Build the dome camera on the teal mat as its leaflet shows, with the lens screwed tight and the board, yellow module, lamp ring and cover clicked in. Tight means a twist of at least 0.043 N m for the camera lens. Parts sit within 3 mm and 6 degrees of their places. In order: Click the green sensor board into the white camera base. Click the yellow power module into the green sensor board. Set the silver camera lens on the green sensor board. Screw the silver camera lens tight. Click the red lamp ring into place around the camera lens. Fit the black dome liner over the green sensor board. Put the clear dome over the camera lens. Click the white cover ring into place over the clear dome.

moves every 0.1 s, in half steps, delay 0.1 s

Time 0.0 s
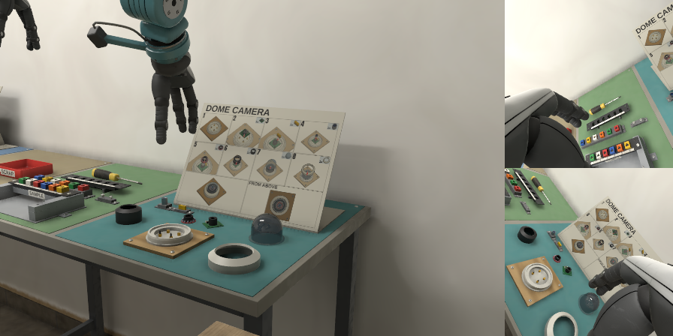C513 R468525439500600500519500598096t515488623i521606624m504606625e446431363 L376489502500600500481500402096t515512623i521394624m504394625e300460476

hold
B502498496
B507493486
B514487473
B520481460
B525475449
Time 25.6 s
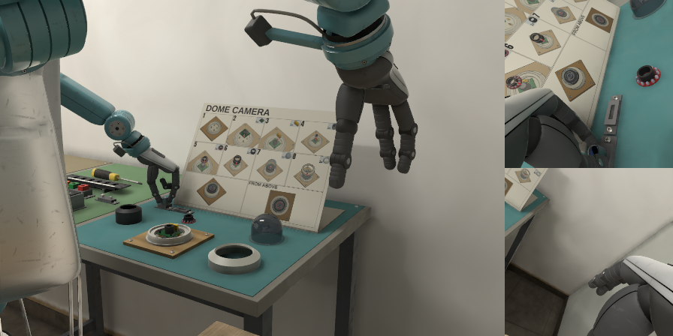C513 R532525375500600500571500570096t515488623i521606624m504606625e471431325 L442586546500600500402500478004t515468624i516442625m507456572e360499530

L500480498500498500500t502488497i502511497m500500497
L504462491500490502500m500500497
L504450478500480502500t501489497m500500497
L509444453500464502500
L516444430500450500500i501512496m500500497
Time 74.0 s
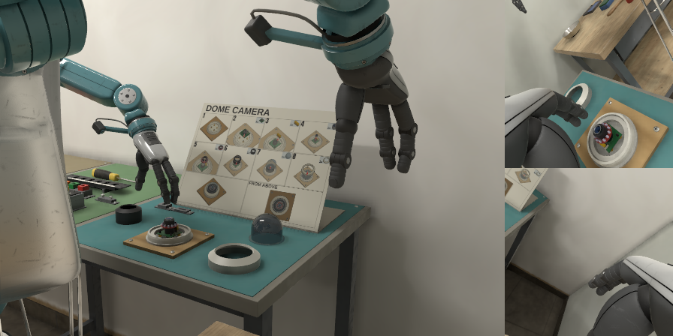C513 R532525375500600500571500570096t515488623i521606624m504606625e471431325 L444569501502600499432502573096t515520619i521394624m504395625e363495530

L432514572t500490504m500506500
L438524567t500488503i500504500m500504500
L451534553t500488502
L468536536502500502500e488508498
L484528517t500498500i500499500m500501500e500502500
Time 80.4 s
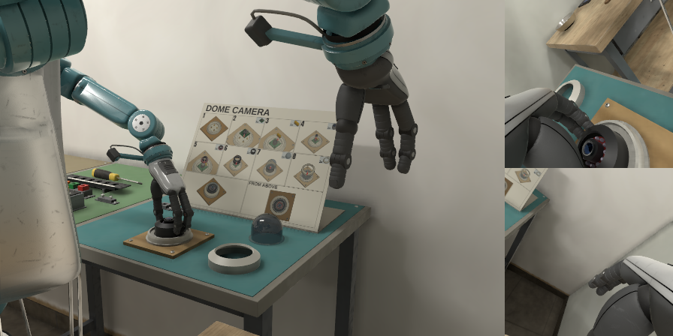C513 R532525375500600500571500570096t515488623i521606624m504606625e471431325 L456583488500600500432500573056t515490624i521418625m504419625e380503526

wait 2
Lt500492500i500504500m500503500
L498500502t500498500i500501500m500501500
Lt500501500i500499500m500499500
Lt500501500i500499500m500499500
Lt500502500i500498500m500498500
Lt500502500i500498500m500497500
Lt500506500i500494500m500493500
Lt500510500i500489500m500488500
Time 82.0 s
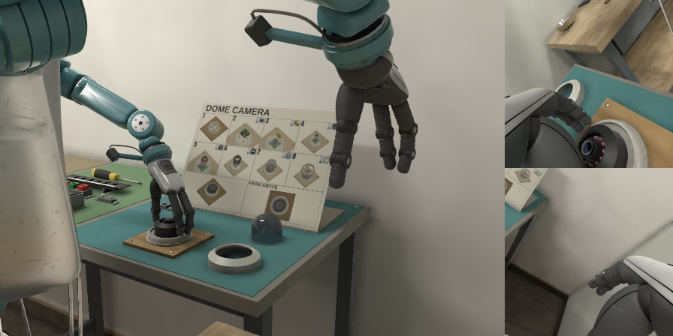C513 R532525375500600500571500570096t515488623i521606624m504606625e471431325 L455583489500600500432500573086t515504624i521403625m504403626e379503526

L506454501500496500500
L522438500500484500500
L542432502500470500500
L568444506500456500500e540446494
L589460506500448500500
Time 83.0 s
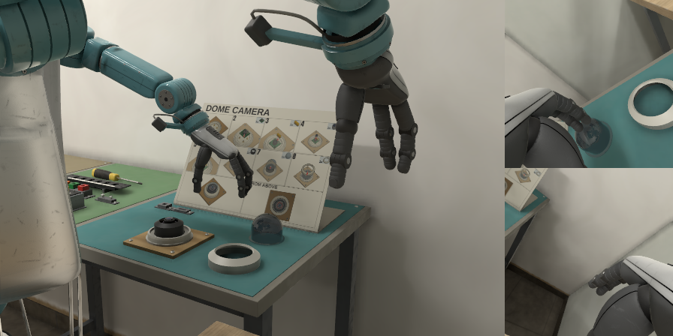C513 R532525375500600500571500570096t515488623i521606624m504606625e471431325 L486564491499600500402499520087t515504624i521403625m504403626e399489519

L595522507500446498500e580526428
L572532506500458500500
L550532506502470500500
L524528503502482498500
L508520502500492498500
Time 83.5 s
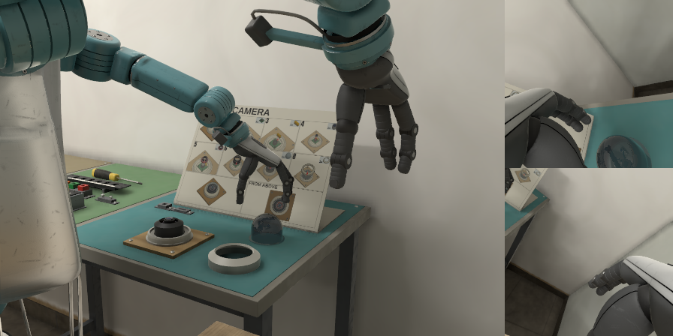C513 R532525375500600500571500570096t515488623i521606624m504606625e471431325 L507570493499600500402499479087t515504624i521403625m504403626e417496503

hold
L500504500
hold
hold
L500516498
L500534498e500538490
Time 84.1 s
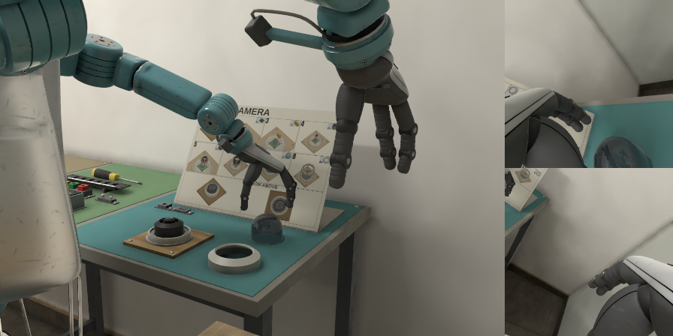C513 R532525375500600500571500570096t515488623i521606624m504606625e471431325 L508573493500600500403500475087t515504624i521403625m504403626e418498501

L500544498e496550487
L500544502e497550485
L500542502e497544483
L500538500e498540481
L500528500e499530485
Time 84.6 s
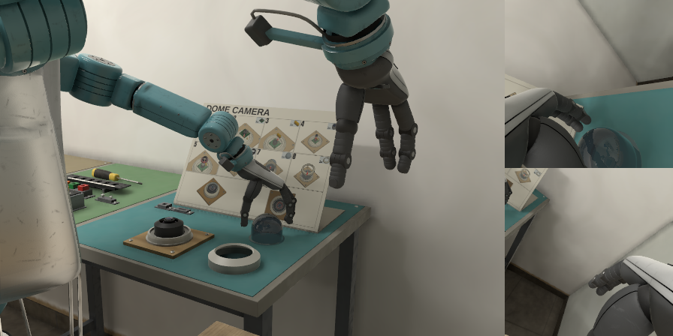C513 R532525375500600500571500570096t515488623i521606624m504606625e471431325 L508583493500600500403500475087t515504624i521403625m504403626e417509497

L500518500e498518491
Le499510496
hold
L500500500
hold
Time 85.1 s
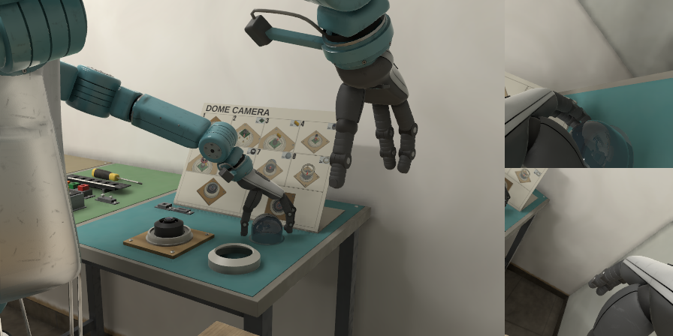C513 R532525375500600500571500570096t515488623i521606624m504606625e471431325 L508587493500600500403500475087t515504624i521403625m504403626e417513495

Lt500496500i500503500m500502499
Lt500491500i500509500m500508500
Lt500487500i500513500m500512500
Lt500488500i500512500m500512500
Lt500498500i500501500m500503500
Lt500497500i500501500m500497500
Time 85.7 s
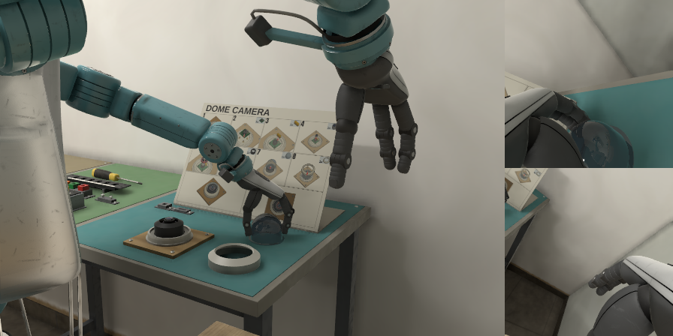C513 R532525375500600500571500570096t515488623i521606624m504606625e471431325 L508587493500600500403500475066t515495624i521413625m504413625e417513495

Lt500492500i500504500m500498499
Lt500490500i500506500m500501499
L500496500m500502500
L498482500t501489500i500510500m500505500
L494464499e487492524
L478440500
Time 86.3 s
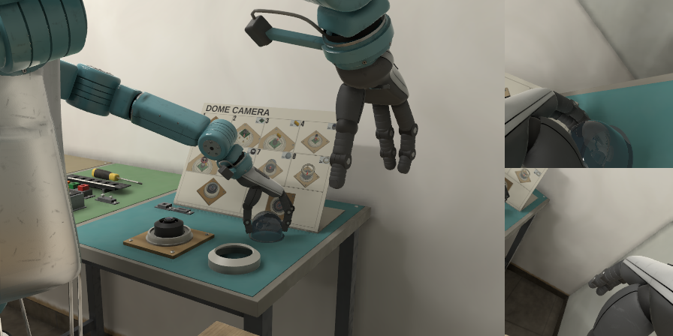C513 R532525375500600500571500570096t515488623i521606624m504606625e471431325 L508585493500600500403500475064t515492624i521414625m504413625e417513496

L456426497m500503500
L431428496
L414442493
L402458492
L396472491
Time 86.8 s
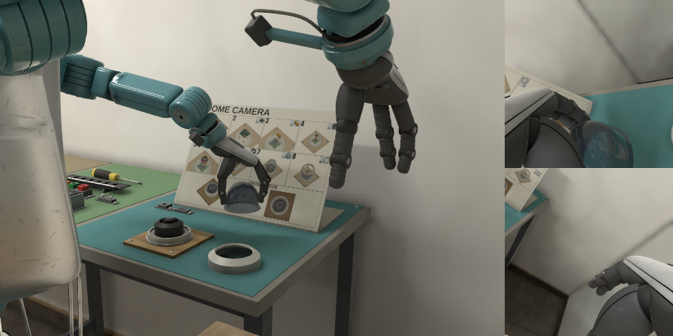C513 R532525375500600500571500570096t515488623i521606624m504606625e471431325 L495569492501600500403501475064t515493624i522414625m504413625e404506512

L391484492e423488548
L392496490e422492542
L394510491
L398526492
L424538495
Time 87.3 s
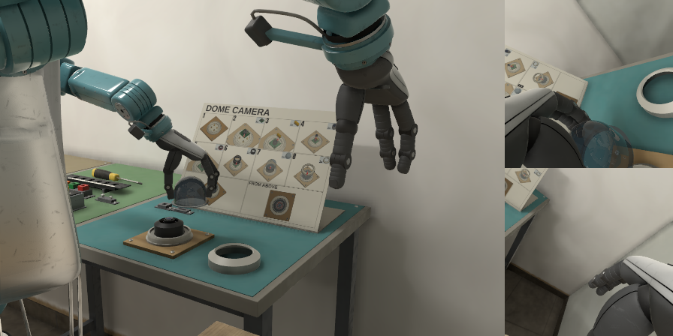C513 R532525375500600500571500570096t515488623i521606624m504606625e471431325 L464566489501600500403501475064t515493624i522414625m504413625e383505524

L454544495
L480536496
L494524499
hold
Lt502488500i499508500
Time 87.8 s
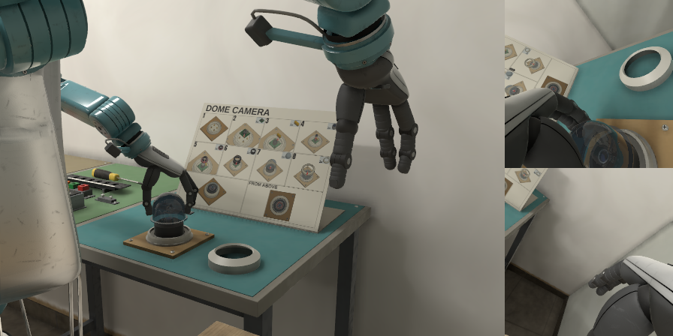C513 R532525375500600500571500570096t515488623i521606624m504606625e471431325 L455575488500600500403500475064t515493624i522414625m504413625e374510525

L500500500
hold
hold
L500504500502500498500
L500508498503500496500
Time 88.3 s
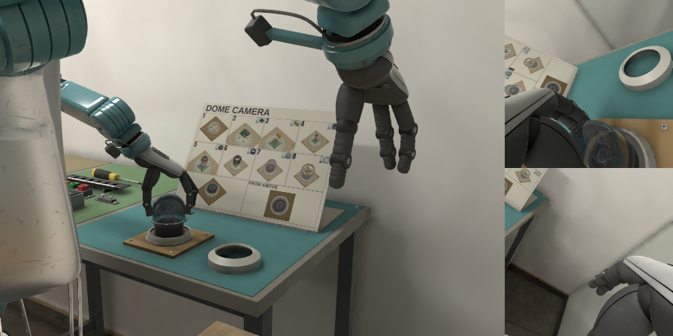C513 R532525375500600500571500570096t515488623i521606624m504606625e471431325 L455575488500600500403500475064t516492625i521414625m504413625e374510525

L498510498
L500510500
L500510500
L500510500
L500510500
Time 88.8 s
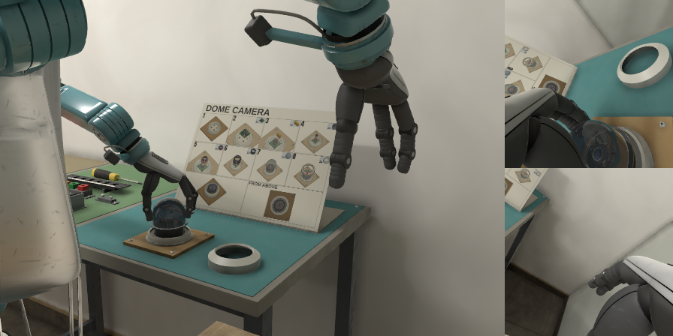C513 R532525375500600500571500570096t515488623i521606624m504606625e471431325 L455577488501600501403502475064t516492625i521414625m504413625e373512525

L500510500
L500510500e502500498
L500510500t500489500i499509500m501503500e504500499
L502510500e502502498
L500510500
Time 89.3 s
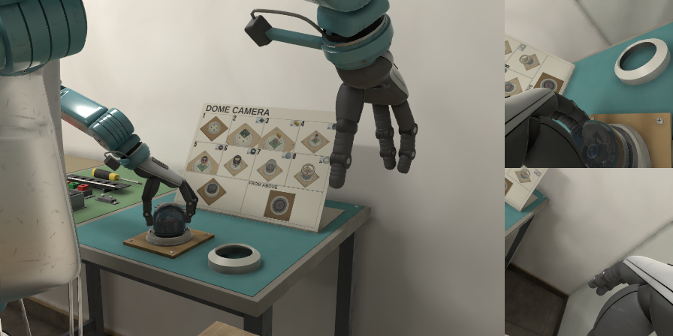C513 R532525375500600500571500570096t515488623i521606624m504606625e471431325 L455580488501600501403502475064t516493625i521414626m504413625e374513524

L500510500
L500510500
L500510500
L500510500
hold
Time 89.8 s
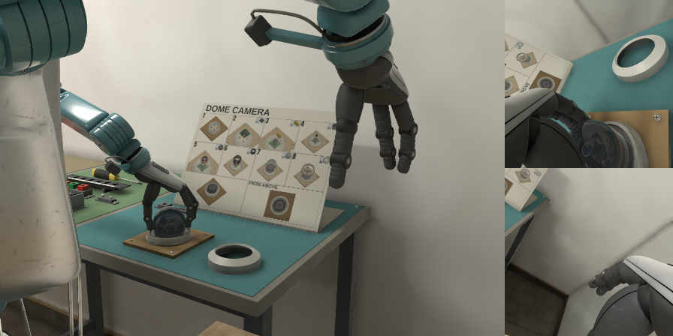C513 R532525375500600500571500570096t515488623i521606624m504606625e471431325 L456583488502600501403502475064t516493625i521414626m504413625e374514524

L500498500
hold
hold
hold
hold
hold
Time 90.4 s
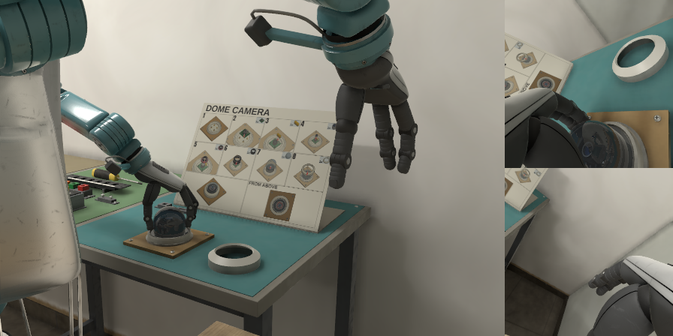C513 R532525375500600500571500570096t515488623i521606624m504606625e471431325 L456582488502600501403502475064t516493625i520414626m504414625e374515524

L498500500t500494500i500504500m500501500
Lt500499500i500500501m500500501
Lt500501500i500499500m500499500
Lt500502500i500499500m500498500
Lt500502500i500498499m500498499
Lt500503500i500497500m500497500
Lt500508500i500492500m500492500
Lt500513499i500489500m500487500
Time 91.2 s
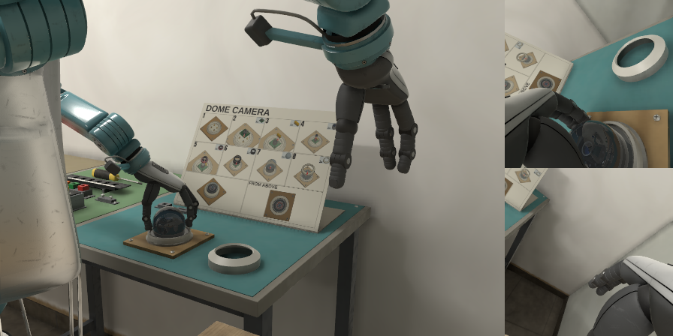C513 R532525375500600500571500570096t515488623i521606624m504606625e471431325 L455582488502600501403502475072t516497625i521410626m504410626e374515524

Lt500516497i500484497m500483498
Lt500517494i500483494m500483495
hold
hold
hold
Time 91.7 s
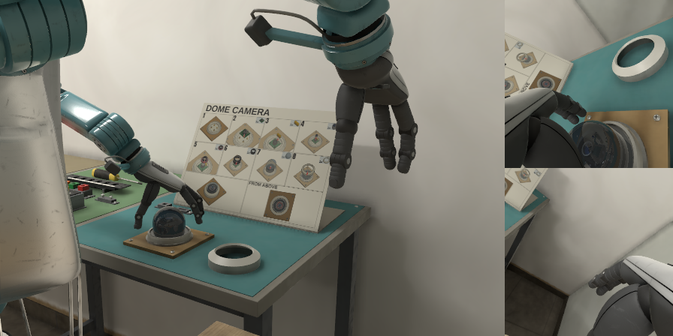C513 R532525375500600500571500570096t515488623i521606624m504606625e471431325 L455582488502600501403502475096t516519619i521388620m504387621e374515524

hold
L500488500
L500466500
L502444500
L504430499
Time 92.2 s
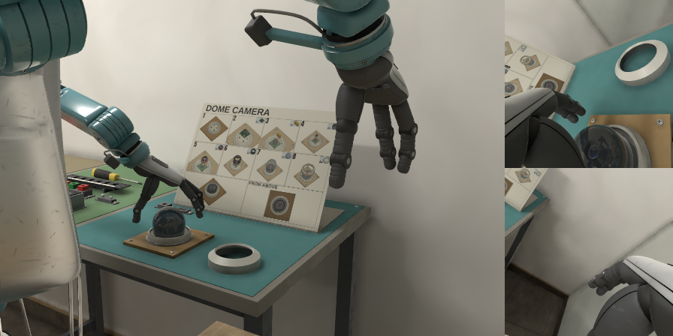C513 R532525375500600500571500570096t515488623i521606624m504606625e471431325 L455578488502600501403502475096t515520619i521387620m504386621e374513524

L519432486500504500500
L544446466500508500500e554470495
L568466448500510502500e582480480
L581484441500510502500e593494466
L584500437500512502500e590506457
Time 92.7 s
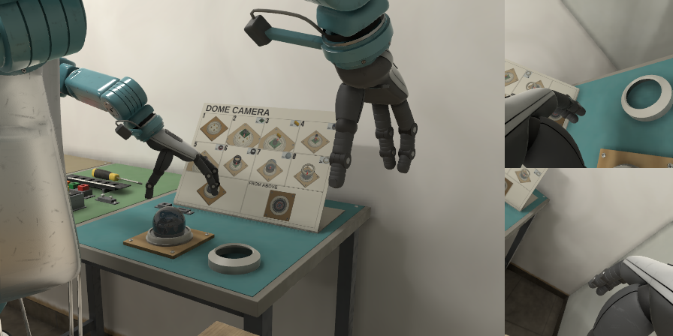C513 R532525375500600500571500570096t515488623i521606624m504606625e471431325 L466564480501600501402501481096t515520619i521387620m504386621e384506524

L582512435500512500500e586510450
L580526437500512500500e577516444
L577542442498512500500e566524438
L562556453498510500500e548530442
L541562469500510498500e529532455
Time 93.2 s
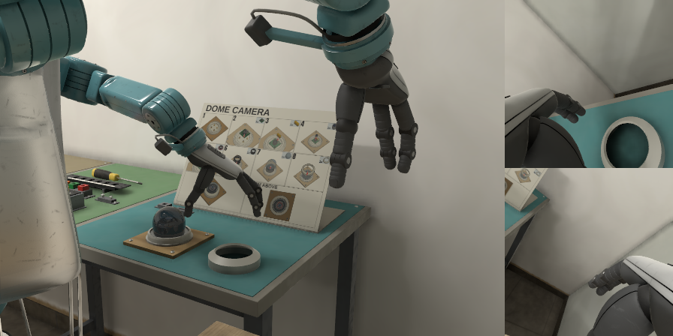C513 R532525375500600500571500570096t515488623i521606624m504606625e471431325 L488570464499600500400499491096t515520619i521387620m504386621e406509510

L522556484e514530472
L509536494498504500500
L502520498
hold
hold
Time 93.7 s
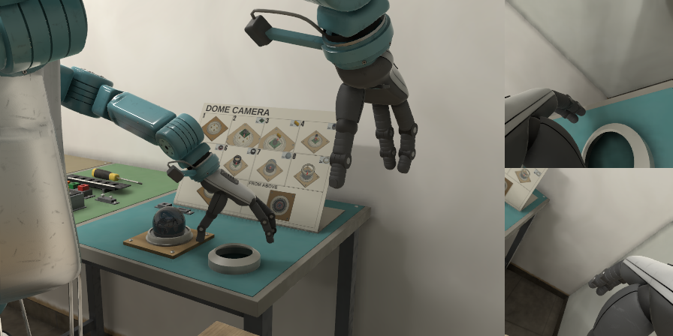C513 R532525375500600500571500570096t515488623i521606624m504606625e471431325 L492581461499600500400499496096t515520619i521387620m504386621e411514502

hold
L498516502502498498500
L498530502
L498536500
L500532500
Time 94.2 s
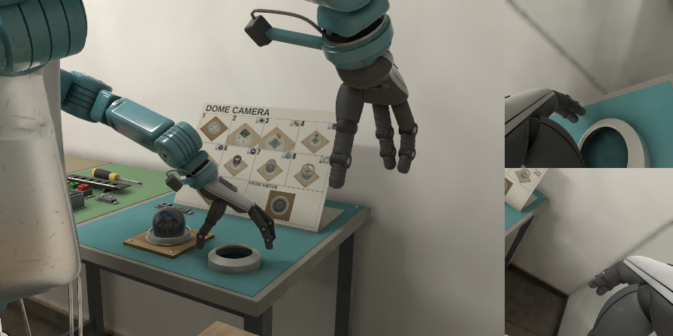C513 R532525375500600500571500570096t515488623i521606624m504606625e471431325 L492585461500600501400500495096t515520619i521387620m504386621e410517502

L500524500
L500514502
L500508500
hold
L500500500
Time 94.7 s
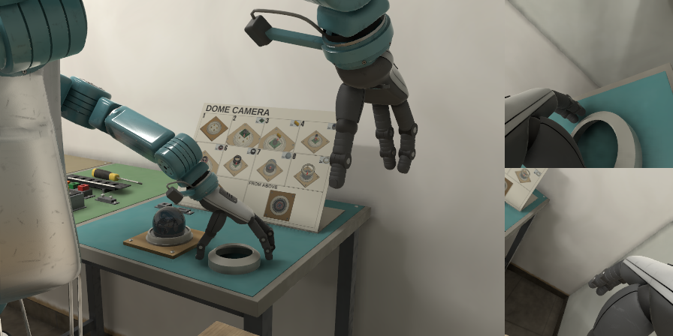C513 R532525375500600500571500570096t515488623i521606624m504606625e471431325 L492589461500600501400500495096t515520619i521387620m504386621e410520500

hold
Lt500497502i500502502m500502502
Lt500491505i500508505m500508505
Lt500488505i500513505m500512504
Lt500488504i500514504m500513502
Li500510501m500511500
Lt500498500i500505501m500501500
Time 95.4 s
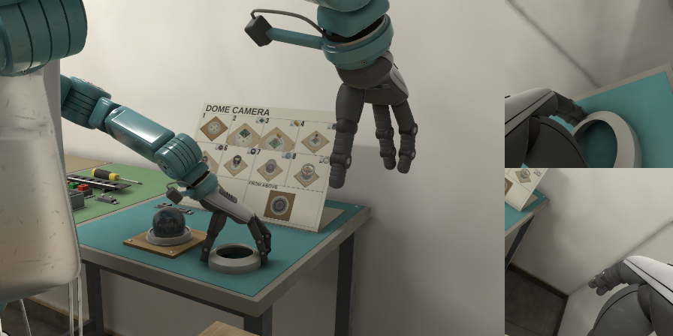C513 R532525375500600500571500570096t515488623i521606624m504606625e471431325 L492589461500600501400500495096t515512623i521396625m504396625e410520500

Lt500484503i500511503m500503501
Lt500471504i500518503m500507501
L500496500t501467504i499522503m500510501
L498482502t501465503i499526501m500514499
L495460503t501465503i499527500
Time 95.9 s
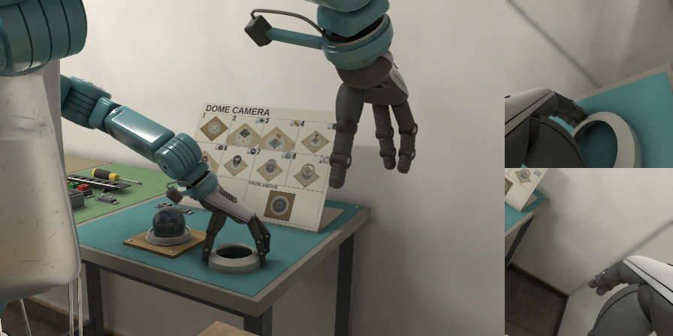C513 R532525375500600500571500570096t515488623i521606624m504606625e471431325 L492589461500600501400500495093t515508624i521400625m504400626e410520500

L484434511m500513500e491460535
L471414523i499523500e480448551
L451416539e459448563
L435428550e440456567
L423446560e423464566
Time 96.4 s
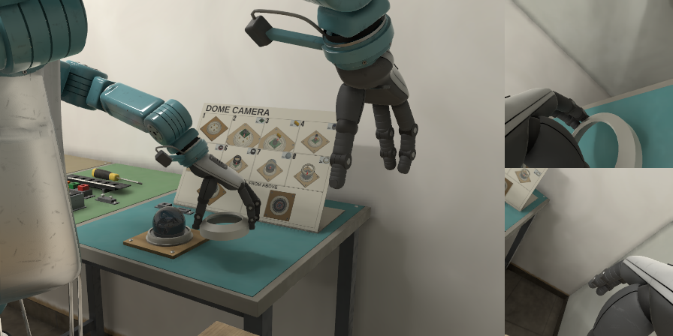C513 R532525375500600500571500570096t515488623i521606624m504606625e471431325 L485572466501600501400501495090t515509624i521403625m504403625e405510510

L416466565498500502500e412470562
L413486568e401478556
L413502568e399486545
L425524556
L445544542
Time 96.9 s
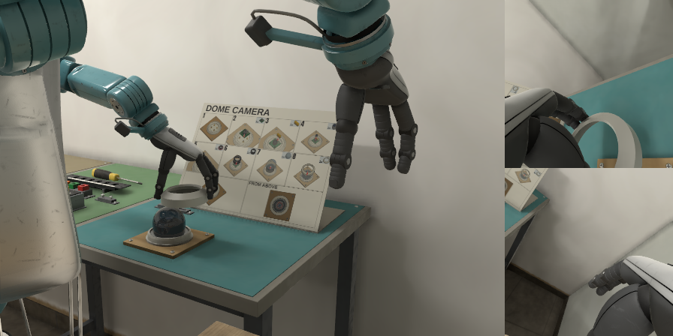C513 R532525375500600500571500570096t515488623i521606624m504606625e471431325 L466564481501600500400501495090t515508624i521403625m504403625e381503525

L471562523
L490566508
L500550502
L500530500
hold
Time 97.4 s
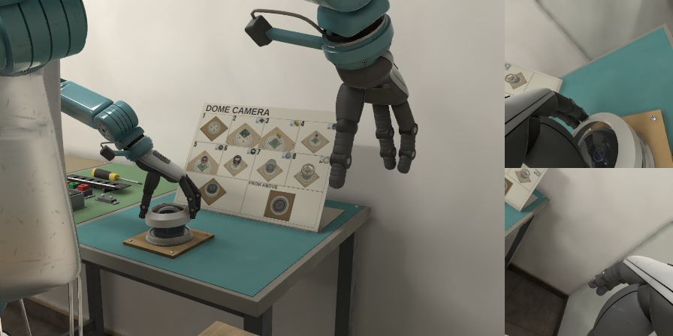C513 R532525375500600500571500570096t515488623i521606624m504606625e471431325 L456578488500600500400500495090t515508624i521403625m504403625e372510526

L500504500
hold
hold
hold
L502502498502500500500
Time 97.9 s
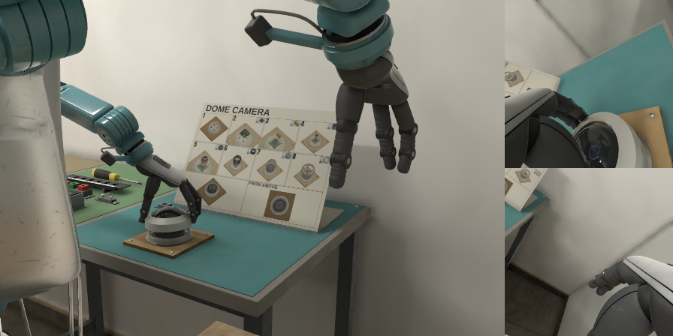C513 R532525375500600500571500570096t515488623i521606624m504606625e471431325 L456580488500600500400500495092t515510624i521402625m503402625e372511525

L504506499506500501500
L502510498
L500510500
L500510502
L500510500
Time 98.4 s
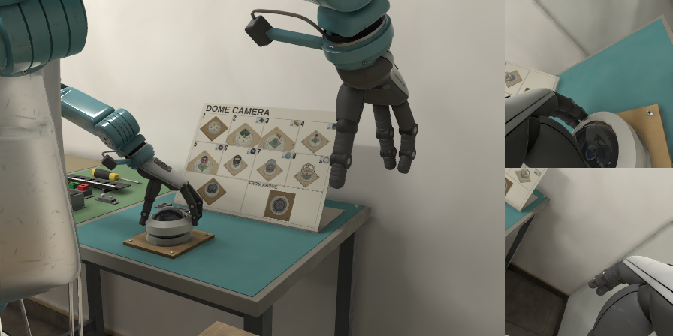C513 R532525375500600500571500570096t515488623i521606624m504606625e471431325 L456581488500600502400500495094t515510624i521401624m503401625e373512525

L500512500
L500512500
L500510500
L500510500t501464504m502512500
L500512500
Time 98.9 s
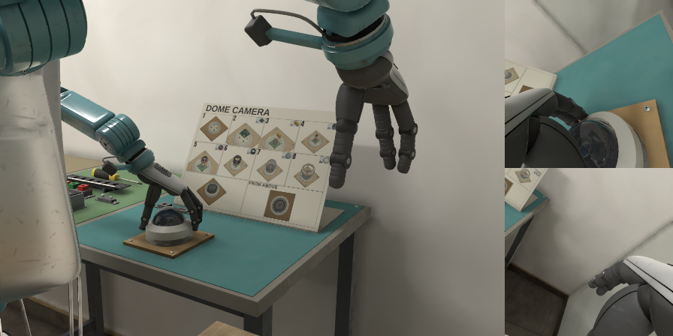C513 R532525375500600500571500570096t515488623i521606624m504606625e471431325 L456584488500600502400500495095t515511623i521401624m503401625e373513524

L500500500
hold
hold
hold
hold
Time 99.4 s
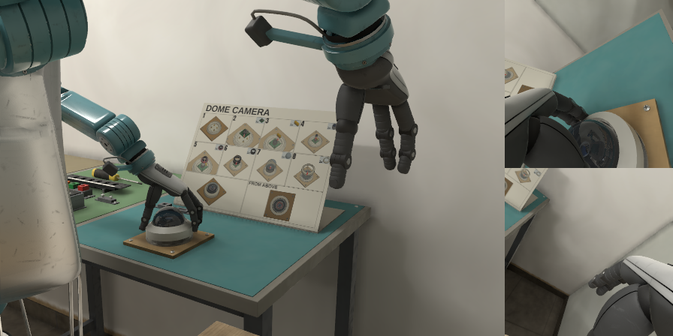C513 R532525375500600500571500570096t515488623i521606624m504606625e471431325 L456584488499600502400499495095t515512623i521402625m504401625e373514524

hold
L500494500
L500490500
L500492500
L500496500
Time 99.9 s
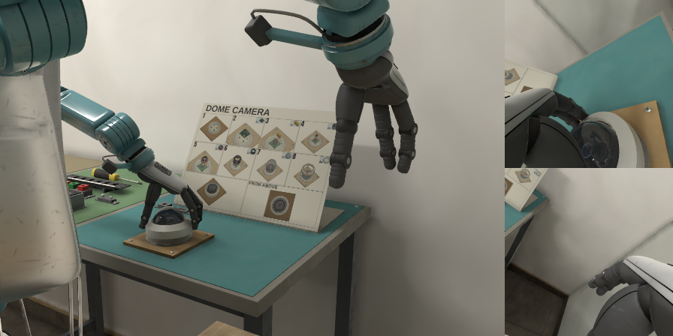C513 R532525375500600500571500570096t515488623i521606624m504606625e471431325 L456583488500600502400500495095t515512623i521402625m504401625e373513524

hold
hold
hold
L500504500501500504500
L500508500501502506500
L500510498501502504500
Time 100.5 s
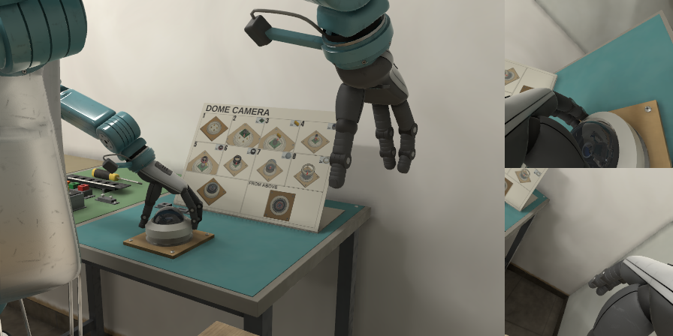C513 R532525375500600500571500570096t515488623i521606624m504606625e471431325 L456583488498600503400498495095t515512623i521402625m504401625e373513524

L500510498
L500510500
L500510500t502463504
L500510500
L500510500
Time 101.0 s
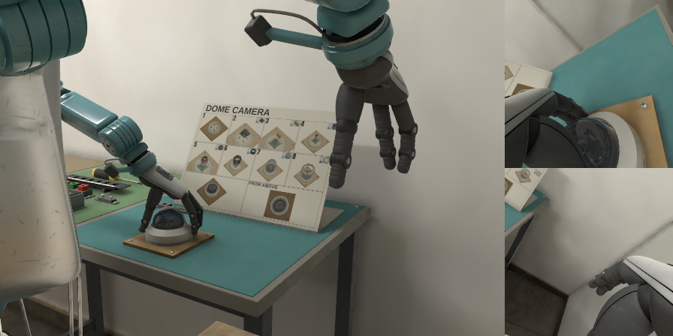C513 R532525375500600500571500570096t515488623i521606624m504606625e471431325 L456586488497600503400497496095t515512623i521402625m504401625e375514524

L500500500
hold
hold
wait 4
L500504500
L500510500
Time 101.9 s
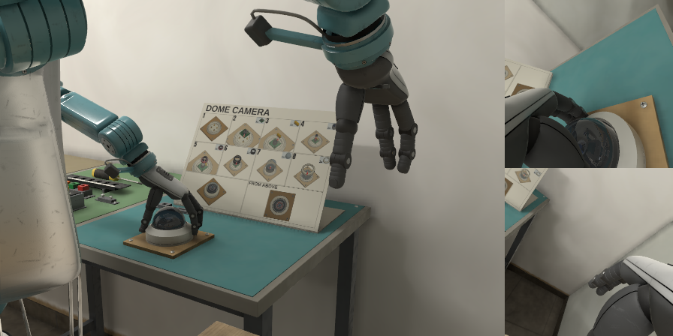C513 R532525375500600500571500570096t515488623i521606624m504606625e471431325 L456586488497600503400497496095t515512623i521402625m504401625e375514524

L498514500
L498518500t503463504
L498522500
L498526500t501462504i499525501m500512500
L496528499
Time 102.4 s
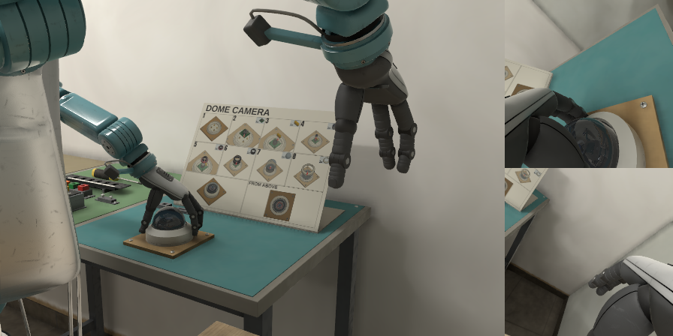C513 R531525375500600500571500570096t515488623i521606624m504606625e471431325 L456586488497600503400497496096t515513623i521402625m504402625e375515523

L496532499
L494536499
L494538501
L494542501
L502502502500500500500
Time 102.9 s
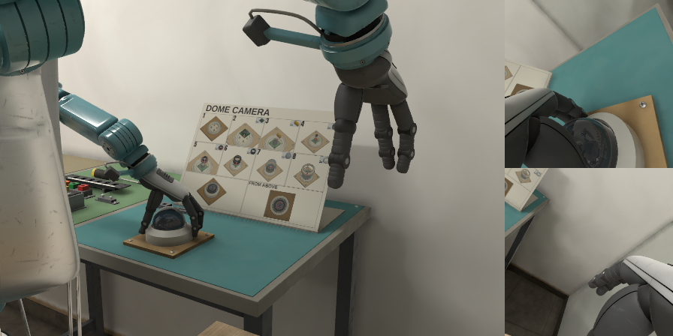C513 R531525374500600500571500570096t515488623i521606624m504606625e471431325 L457587488497600503400498496096t514515622i520404625m503403625e375515523

L502500502
hold
hold
hold
hold
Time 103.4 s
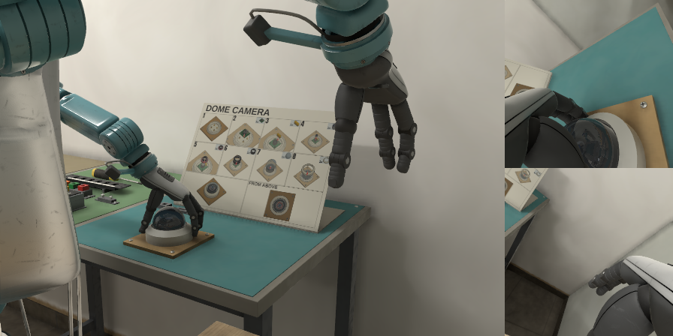C513 R531525375500600500571500570096t515488623i521606624m504606625e471431325 L457587488497600503400497496096t514514622i521404625m504403625e375515523

Lt501462505i499522501
Lt500482504i500511501m500505500
L502502500t500501500i500500501m500500501
L502500500i500499500m500499500
Lt500501499i500498500m500498500
L502498500t500501499i500498500m500497500
L502492500t500502498i500497500m500496500
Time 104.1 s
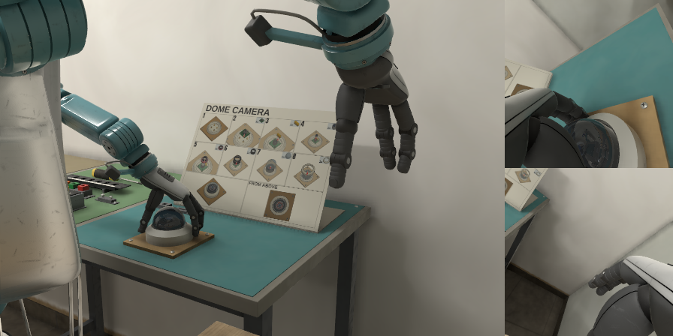C513 R532525375500600500571500570096t515488623i521606624m504606625e471431325 L457587488497600503400497496096t514517621i521401625m503402626e375515523

L500474500t500507495i500489497m500487497
L500454502t500511493i500484493m501484494
L500428500t498507496
L498410500t501501499e498446518
L491402496t501497502e496440518
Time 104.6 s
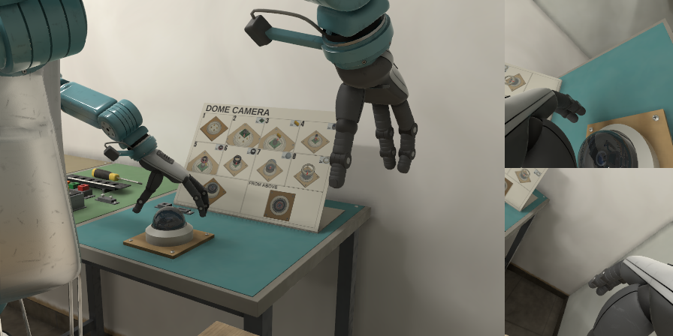C513 R532525375500600500571500570096t515488623i521606624m504606625e471431325 L457574488498600503400498496096t514527615i521385619m504385620e374511525

L483404494t503496502e489444516
L473420491
L469440490t501499501
L475464491t499500501
L487482495t499500500
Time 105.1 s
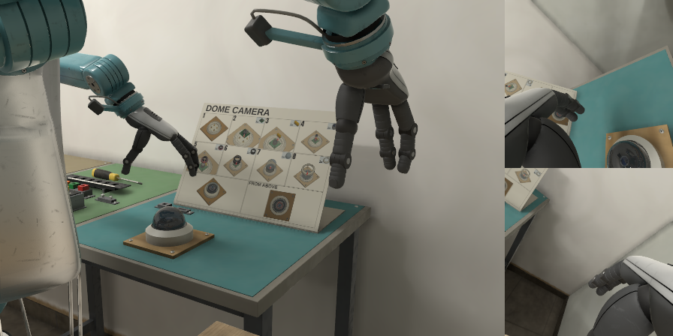C513 R532525375500600500571500570096t515488623i521606624m504606625e471431325 L452554487498600503400498496096t516523617i521384618m504384620e370498529

L494494499
hold
hold
hold
hold
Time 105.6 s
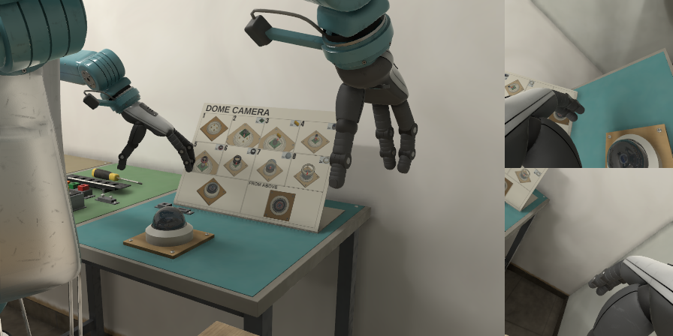C513 R532525375500600500571500570096t515488623i521606624m504606625e471431325 L450552486498600503400498496096t516522617i521384618m504384620e369497529

hold
hold
hold
hold
hold
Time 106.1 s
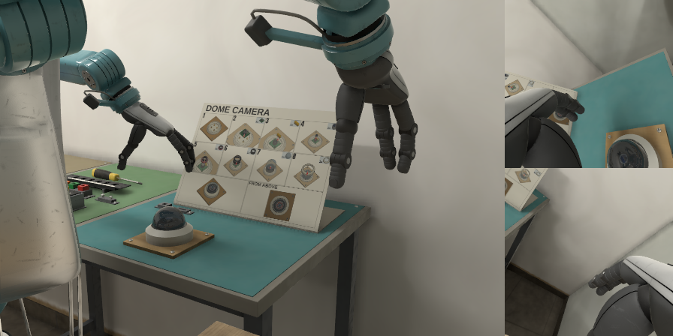C513 R532525375500600500571500570096t515488623i521606624m504606625e471431325 L450552486498600503400498496096t516522617i521384618m504384620e369497529

done
